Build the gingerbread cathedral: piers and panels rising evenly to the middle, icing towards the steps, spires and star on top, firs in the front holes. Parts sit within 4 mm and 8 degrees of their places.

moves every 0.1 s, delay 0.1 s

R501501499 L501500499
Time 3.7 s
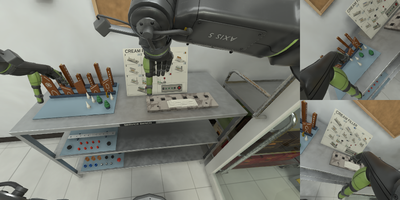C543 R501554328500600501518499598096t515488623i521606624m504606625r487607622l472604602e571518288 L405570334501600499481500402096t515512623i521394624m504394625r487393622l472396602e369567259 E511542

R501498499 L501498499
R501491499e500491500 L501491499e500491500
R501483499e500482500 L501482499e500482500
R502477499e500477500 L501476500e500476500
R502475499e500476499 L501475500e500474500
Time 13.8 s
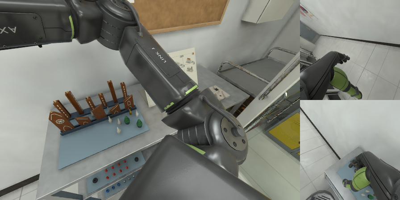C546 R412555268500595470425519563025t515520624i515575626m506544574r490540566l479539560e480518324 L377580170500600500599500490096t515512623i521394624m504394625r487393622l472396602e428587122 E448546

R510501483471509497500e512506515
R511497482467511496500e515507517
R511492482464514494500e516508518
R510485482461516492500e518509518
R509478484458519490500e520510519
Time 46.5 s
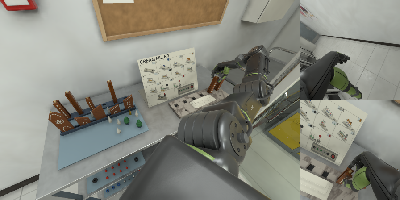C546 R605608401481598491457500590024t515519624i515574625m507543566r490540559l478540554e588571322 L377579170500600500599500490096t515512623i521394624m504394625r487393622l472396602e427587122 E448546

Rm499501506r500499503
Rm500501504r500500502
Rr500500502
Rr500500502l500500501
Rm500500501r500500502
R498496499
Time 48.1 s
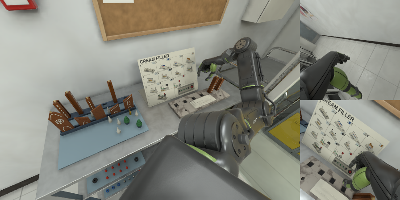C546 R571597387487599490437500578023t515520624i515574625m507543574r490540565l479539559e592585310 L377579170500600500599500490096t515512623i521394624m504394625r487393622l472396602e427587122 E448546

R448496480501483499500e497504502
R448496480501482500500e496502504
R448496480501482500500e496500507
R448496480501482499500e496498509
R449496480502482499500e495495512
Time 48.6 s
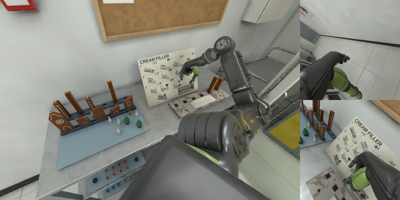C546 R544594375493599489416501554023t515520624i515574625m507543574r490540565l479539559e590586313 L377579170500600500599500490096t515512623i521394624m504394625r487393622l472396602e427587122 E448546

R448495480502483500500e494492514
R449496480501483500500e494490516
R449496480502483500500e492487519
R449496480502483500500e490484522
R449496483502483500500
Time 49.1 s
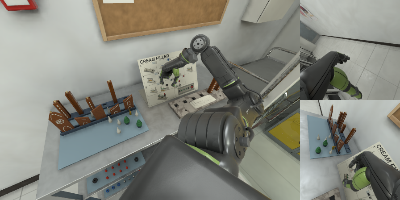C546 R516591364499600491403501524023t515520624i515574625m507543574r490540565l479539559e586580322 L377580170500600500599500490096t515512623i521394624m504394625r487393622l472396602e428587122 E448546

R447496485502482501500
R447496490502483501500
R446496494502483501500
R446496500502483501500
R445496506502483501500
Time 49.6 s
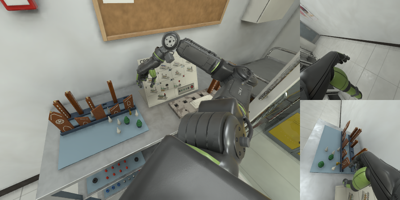C546 R488589357501600495400501491023t515520624i515574625m507543574r490540565l479539559e574557338 L377579170500600500599500490096t515512623i521394624m504394625r487393622l472396602e428587122 E448546

R445496513503484501500e451454527
R447496519503484502500
R449497522502486502500
R451496525502489502500
R452498524502491501500e441485509
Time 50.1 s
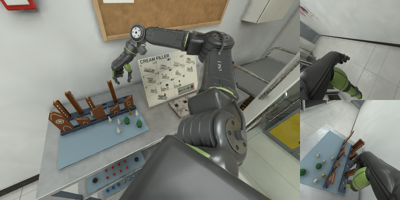C546 R459586366501600499407501463023t515520624i515574625m507543574r490540565l479539559e545539350 L377579170500600500599500490096t515512623i521394624m504394625r487393622l472396602e428587122 E448546

R456501522501494501500e443492506
R466506518501497501500e457499502
R480512511
R492511505
R498506502
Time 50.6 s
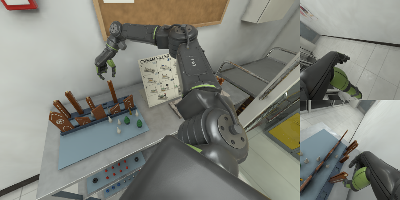C546 R441589375501600500411501455023t515520624i515574625m507543574r490540565l479539559e525538351 L377580170500600500599500490096t515512623i521394624m504394625r487393622l472396602e428587122 E448546

hold
hold
hold
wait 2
R502501500
hold
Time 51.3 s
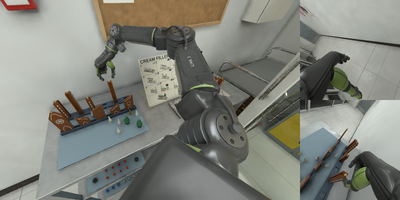C546 R441589375500600500411500455023t515520624i515574625m507543574r490540565l479539559e525538351 L377580170500600500599500490096t515512623i521394624m504394625r487393622l472396602e428587122 E448546

hold
hold
hold
Re501506501
hold
Re501508502
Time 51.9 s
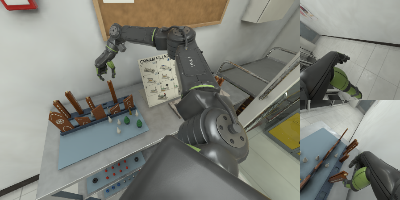C546 R441589375500600500411500455023t515520624i515574625m507543574r490540565l479539559e525539352 L377579170500600500599500490096t515512623i521394624m504394625r487393622l472396602e428587122 E448546

hold
hold
hold
hold
R500507500
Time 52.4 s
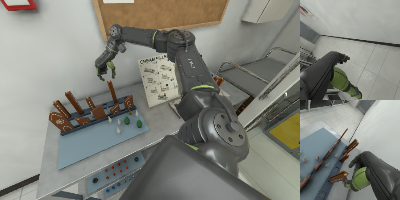C546 R441590375500600500411500455023t515520624i515574625m507543574r490540565l479539559e525541352 L377580170500600500599500490096t515512623i521394624m504394625r487393622l472396602e428587122 E448546

R500514501
R500519501
R501520501
R501517500
R501512500
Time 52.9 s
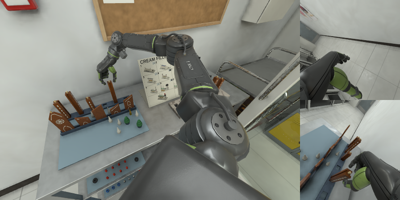C546 R441598376500600500411500455023t515520624i515574625m507543574r490540565l479539559e525545352 L377580170500600500599500490096t515512623i521394624m504394625r487393622l472396602e428587122 E448546

R500506500
hold
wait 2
Rt500505500i500495500
hold
Rt500505500i500495500
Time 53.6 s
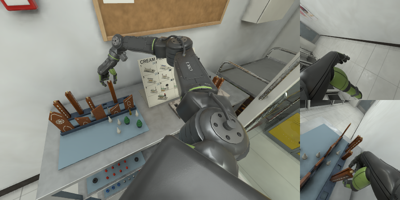C546 R441600376500600500411500455019t515523624i515571625m507543574r490540565l479539559e525546353 L377580170500600500599500490096t515512623i521394624m504394625r487393622l472396602e428587122 E448546

Rt500504500i500495500
Rt500504500i500495500
Rt500504500i500495500
Rt500504500i500495500
Rt500502499i500497499
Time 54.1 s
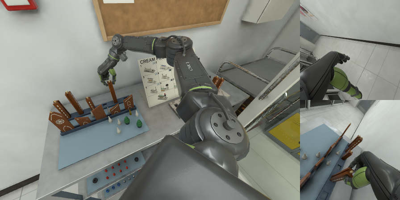C546 R441600376500600500411500455011t515528625i515565626m507543574r490540565l479539559e525546353 L377580170500600500599500490096t515512623i521394624m504394625r487393622l472396602e428587122 E448546

Rt501507498i501493498m500500499r500500499l500500499
Rt501512496i502489496m500500497r500500497l501500497
Rt501513496i502488496
R501501499t501513497m500500497r500500497l501501497
Rm500500497r500500497
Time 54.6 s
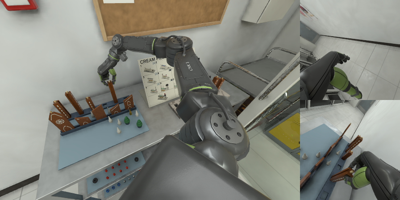C546 R441600376500600500411500455009t515529624i516563625m507543571r490540562l479540556e525546353 L377580170500600500599500490096t515512623i521394624m504394625r487393622l472396602e428587122 E448546

Rm500500497l500500498
Rm500500497r500500497l500500498
R500496500
R500488500m500500497r500501497l500501498
R500478500
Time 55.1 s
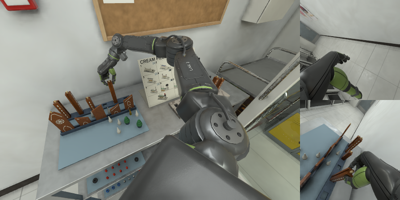C546 R441597376500600500411500455009t515530624i516563625m507543567r490540558l479540553e525545352 L377580170500600500599500490096t515512623i521394624m504394625r487393622l472396602e428587122 E448546

R501470499m500500497l500501498e499486498
R501461499500501500500e498481497
R502454499500503500500m500501498r499501499e500480496
R504449499500506500500e504479495
R507449498500508500500e507479495
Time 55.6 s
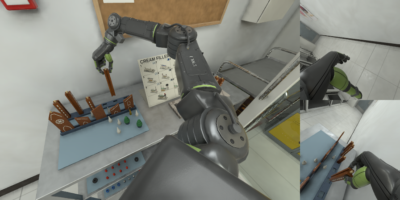C546 R442575376500600500408500460009t515530624i516563625m507544563r490541556l478541551e526535351 L377579170500600500599500490096t515512623i521394624m504394625r487393622l472396602e428587122 E448546

R514453496500510500500m500501499r500502499e515481495
R522461494500511499500e524485494
R530472491500512500500
R537485489500513500500
R544497489500514500500
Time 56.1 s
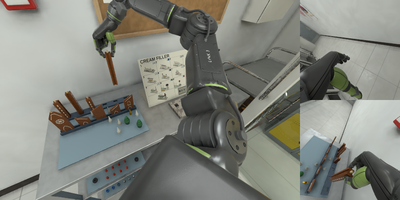C546 R455556372500600501402500481010t515530624i516563625m507545562r490543556l478541551e541530348 L377580170500600500599500490096t515512623i521394624m504394625r487393622l472396602e428587122 E448546

R547506489499515500500
R550511491499515500500
R551514494500515499500
R551514498500515499500
R550513501499515499500
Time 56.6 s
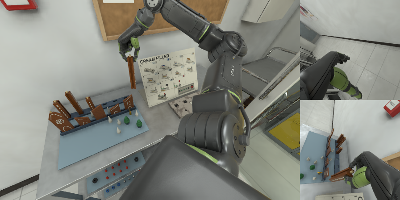C546 R481561368500600501400500509010t515530624i516563625m507545562r490543556l478541551e567546342 L377579170500600500599500490096t515512623i521394624m504394625r487393622l472396602e427587122 E448546

R551513504499516500500
R551513507500516499500
R550513509500515499500e520537482
R549513510500515499500e515536483
R548513511500515499500e512532483
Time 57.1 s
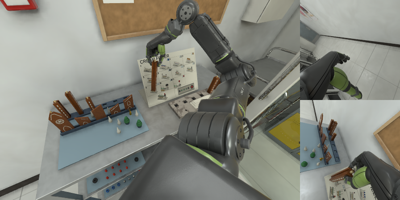C546 R509568372499600500408499539010t515530624i516563625m507545562r490543556l478541551e580567333 L377579170500600500599500490096t515512623i521394624m504394625r487393622l472396602e427587122 E448546

R549514513500516499500
R550513513500516499500e514518480
R549513512500515499500
R549513512500515499500
R549513513500515499500
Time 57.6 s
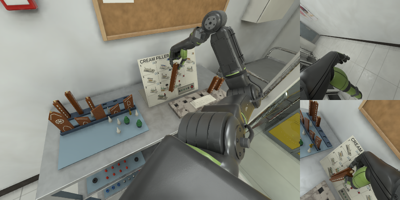C546 R536575379500600500423500564010t515530624i516563625m507545562r490543556l478541551e587578322 L377579170500600500599500490096t515512623i521394624m504394625r487393622l472396602e427587122 E448546

R548513513500515499500
R549513512500516499500e510506482
R549513512500515500500
R549513512500514500500
R548513513500512499500
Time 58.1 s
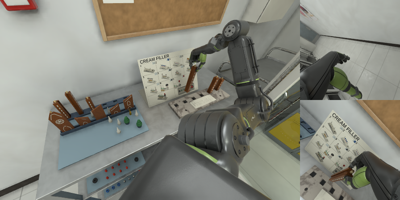C546 R563582386499600499445500583010t515530624i516563625m507545562r490543556l478541551e591582313 L377579170500600500599500490096t515512623i521394624m504394625r487393622l472396602e427587122 E448546

R548513513500509499500
R545515512501507499500e501503496
R541517510501505499500
R531518508500503500500
R517517504
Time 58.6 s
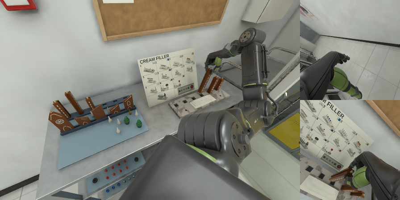C546 R587590392500600499455500589010t515530624i516563625m507545562r490543556l478541551e592583311 L377579170500600500599500490096t515512623i521394624m504394625r487393622l472396602e427587122 E448546

R507513502
R501506501
hold
hold
hold
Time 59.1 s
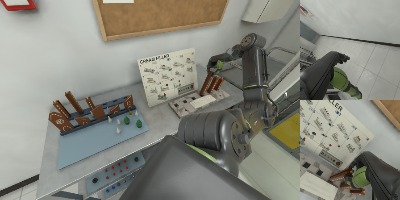C546 R589593392500600499455500589010t515530624i516563625m507545562r490543556l478541551e593584310 L377579170500600500599500490096t515512623i521394624m504394625r487393622l472396602e427587122 E448546

hold
hold
R498501500
hold
hold
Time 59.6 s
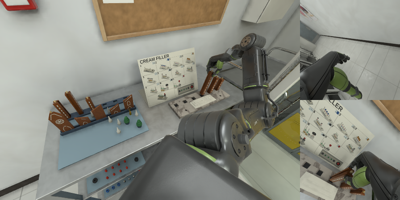C546 R588593392500600499455500589010t515530624i516563625m507545562r490543556l478541551e593584310 L377579170500600500599500490096t515512623i521394624m504394625r487393622l472396602e427587122 E448546

hold
R499504500500501499500
R499507499500502498500
R500505499
hold
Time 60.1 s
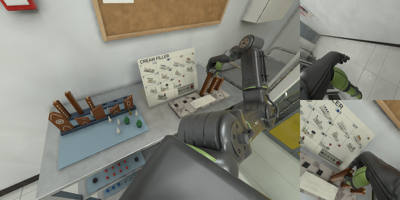C546 R588595392502600499457501590010t515530624i516563625m507545562r490543556l478541551e593585309 L377579170500600500599500490096t515512623i521394624m504394625r487393622l472396602e427587122 E448546

hold
hold
R499501500
R499502500
R499505501
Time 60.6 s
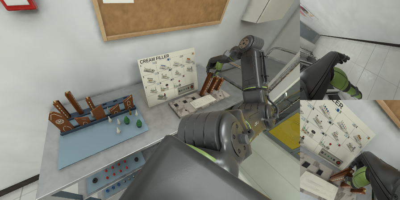C546 R588595392502600499457501590010t515530624i516563625m507545562r490543556l478541551e593585309 L377579170500600500599500490096t515512623i521394624m504394625r487393622l472396602e427587122 E448546

R500507502
R500507501
R499506500501499500500
R499506500
R500507500500500500500
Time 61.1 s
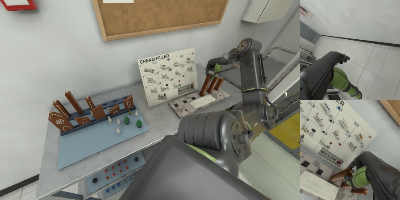C546 R588598392502600500456501590010t515530624i516563625m507545562r490543556l478541551e593586308 L377579170500600500599500490096t515512623i521394624m504394625r487393622l472396602e427587122 E448546

R500505500
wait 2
Rt501506499i501494499
Rt500501500i500499500
Rt500498500i500502500
R499502500t500496500i500504500
Rt500492500i500508500m500499503r500499502l500499502
Rm500499506r500497503l500499504
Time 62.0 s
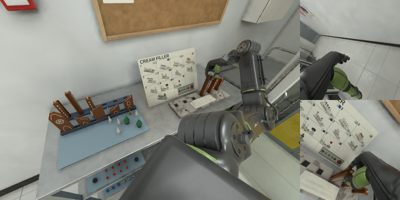C546 R588600392502600500456501590015t515526625i515567625m507545562r490543556l478541551e593586307 L377579170500600500599500490096t515512623i521394624m504394625r487393622l472396602e427587122 E448546

Rm499500507r500498506l500499503
Rm499500506r500499504l501499505
Rm500500505
Rm500500502r500500502l501499504
Rm500500502r500500502l500500502
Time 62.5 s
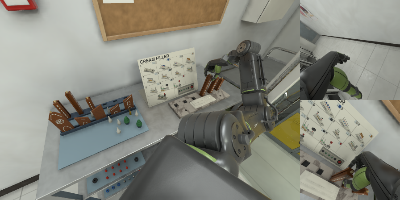C546 R588600392502600500456501590023t515520625i515573625m506544572r490540562l479539558e593586307 L377579170500600500599500490096t515512623i521394624m504394625r487393622l472396602e427587122 E448546

Rm500500502r500500502
Rr500500502
Rr500500502
Rr500500502
hold
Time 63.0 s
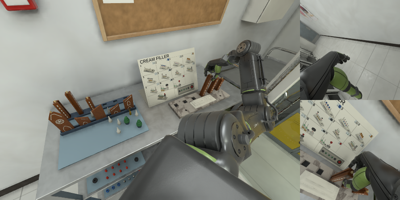C546 R588600392502600500456501590023t515520625i515573625m506544574r490540565l478539559e593586307 L377579170500600500599500490096t515512623i521394624m504394625r487393622l472396602e427587122 E448546

R499496500
R498487500
R490483497e499497505
R476486493e498502502
R463491489500500499500e499505498
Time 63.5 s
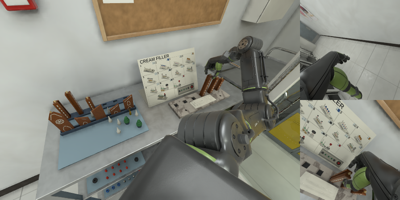C546 R586594391502600500456501590023t515520625i515573625m506544574r490540566l478539559e592585309 L377579170500600500599500490096t515512623i521394624m504394625r487393622l472396602e427587122 E448546

R453498486e499508495
R449503485500500499500e498509495
R448505485e498507497
R448505485500500499500e498504500
R447505485500500499500e497501504
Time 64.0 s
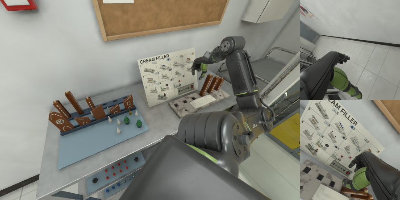C546 R560593384504600501457501590023t515520625i515573625m506544574r490540566l478539559e592589307 L377579170500600500599500490096t515512623i521394624m504394625r487393622l472396602e427587122 E448546

R448504485501499499500e497498507
R449504485501499499500e497495511
R449504485500500499500e496491516
R448504485500500499500e494486521
R447504485501500498500e492482525
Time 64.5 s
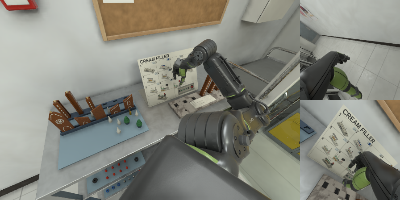C546 R531595375507600502456501590023t515520625i515573625m506544574r490540566l478539559e590585314 L377579170500600500599500490096t515512623i521394624m504394625r487393622l472396602e427587122 E448546

R448505485e488477529
R448504485500500499500e486469533
R449504485501500499500
R449504486501500498500
R448504485
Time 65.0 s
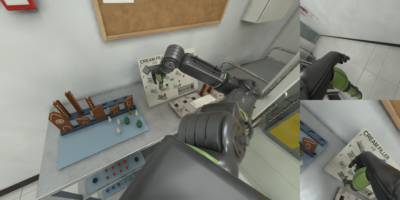C546 R503596367510599505456500590023t515520625i515573625m506544574r490540566l478539559e580566333 L377579170500600500599500490096t515512623i521394624m504394625r487393622l472396602e427587122 E448546

R448505485500500499500
R448505485501500499500e449451531
R447504486501500499500e442459527
R446504487501500499500e437466521
R446504490501500499500e435470514
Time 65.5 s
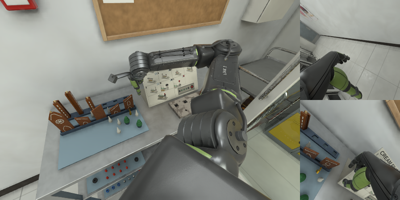C546 R475599359514599506456501590023t515520625i515573625m506544574r490540566l478539559e551541349 L377580170500600500599500490096t515512623i521394624m504394625r487393622l472396602e428587122 E448546

R447504492501500499500
R447503494501499499500
R447503496501499499500
R447503499501500499500
R447504503501500499500e445496491
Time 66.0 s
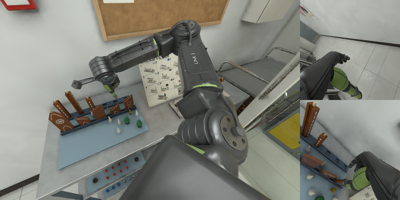C546 R445600355517598508455501589023t515520625i515573625m506544574r490540566l478539559e517533349 L377580170500600500599500490096t515512623i521394624m504394625r487393622l472396602e428587122 E448546

R447504505e448499488
R447503507501499500500e451504486
R450505508e454507484
R455508507501500500500e460512484
R466511506e467513486
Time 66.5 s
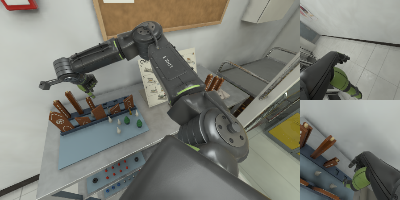C546 R417602358519598508455501589023t515520625i515573625m506544574r490540566l478539559e491536341 L377580170500600500599500490096t515512623i521394624m504394625r487393622l472396602e428587122 E448546

R481514504
R492512503
hold
hold
hold
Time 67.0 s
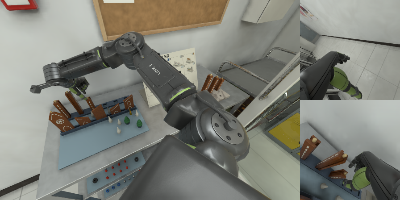C546 R408607359519598509455501589023t515520625i515573625m506544574r490540566l478539559e485540338 L377580170500600500599500490096t515512623i521394624m504394625r487393622l472396602e428587122 E448546

hold
hold
R502500501
R503500501
hold
hold
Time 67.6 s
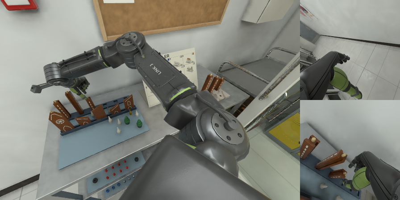C546 R409607360519598509455500589023t515520625i515573625m506544574r490540566l478539559e485539339 L377580170500600500599500490096t515512623i521394624m504394625r487393622l472396602e428587122 E448546

R501501500
hold
Re501509503
Re504517506
R501502500e504520506
Re504521505
Re504520504
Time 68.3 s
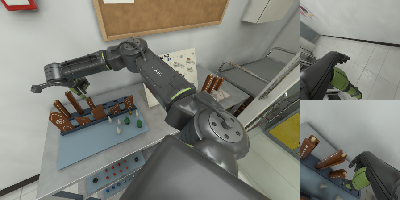C546 R409607360519598509455500589023t515520625i515573625m506544574r490540566l478539559e487548341 L377580170500600500599500490096t515512623i521394624m504394625r487393622l472396602e428587122 E448546

Re503520503
hold
hold
hold
hold
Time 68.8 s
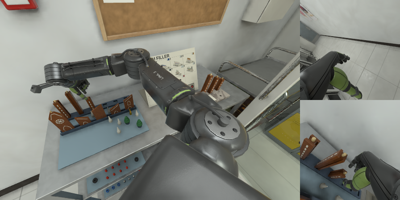C546 R409607360519598509455500589023t515520625i515573625m506544574r490540566l478539559e487552342 L377579170500600500599500490096t515512623i521394624m504394625r487393622l472396602e428587122 E448546

R501507501
R501514502500499500500
R501519502
R501521501500500501500
R501517500
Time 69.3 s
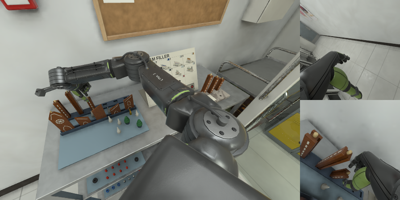C546 R409614360518598509455500589023t515520625i515573625m506544574r490540566l478539559e487556342 L377579170500600500599500490096t515512623i521394624m504394625r487393622l472396602e428587122 E448546

R501512500
R501506500
hold
R501501500
hold
Rt500506500i500495500
hold
